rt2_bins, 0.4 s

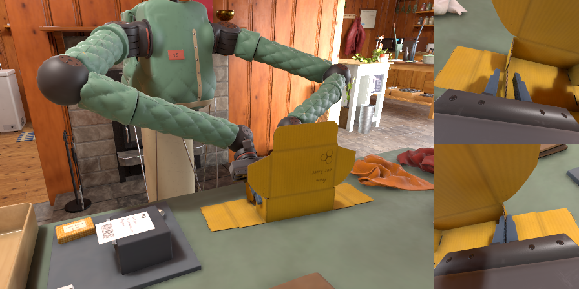R 793 -82 54, 79 -18 -59, -22 -97 0, 2. L 782 136 50, 80 -19 -58, -23 -97 0, 29. Base. Camera 1364 -546 470, -82 47 -33, 50 87 -1

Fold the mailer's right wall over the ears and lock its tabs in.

0 128 128 128 128 128 128 254 147 123 123 128 128 128 188 128 128 128
